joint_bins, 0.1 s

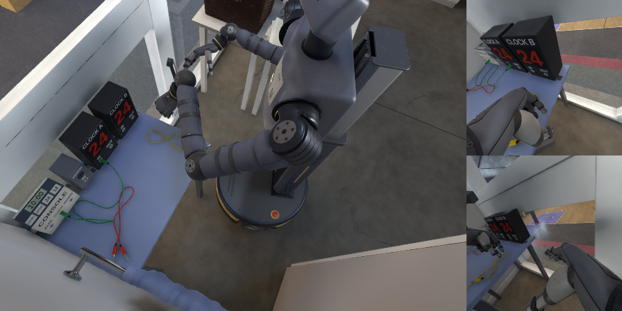R joints -16 19 23 106 79 -67 0, 416 -269 91, 5 81 -58, 100 -7 0, 96, tips 15 -12 123, 21 106 124, 4 106 125, -13 107 122, -28 104 102. L joints 45 6 -70 92 17 -99 107, 498 -55 86, -5 -28 -96, -81 -56 20, 14, tips 15 -26 124, 15 -68 125, 7 -43 74, -10 -40 66, -22 -39 60. Torso joints 634. Base. Camera 232 559 1052, -2 -42 -91, -99 -14 9

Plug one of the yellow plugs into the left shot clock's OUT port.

128 128 128 128 128 128 128 255 128 128 128 128 128 128 128 128 128 128 128 128 128 128 128 139 123 109 124 144 122 127 39 128 128 128 128 128 128 128 128 128 128 128 128 128 128 128 127 128 128 128
